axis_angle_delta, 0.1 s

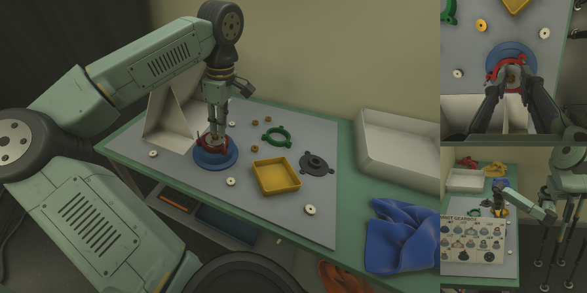R 612 147 146, -1 -1 -100, -99 17 0, 25. Base. Head 18 45. Camera 233 25 459, 67 22 -71, 31 -95 0

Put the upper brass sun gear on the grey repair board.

position: 0.9 2.0 0.0; rotation: 0.31 -0.19 0.93 1.8
base: 0.0 0.0 0.0
head: -0.1 0.0
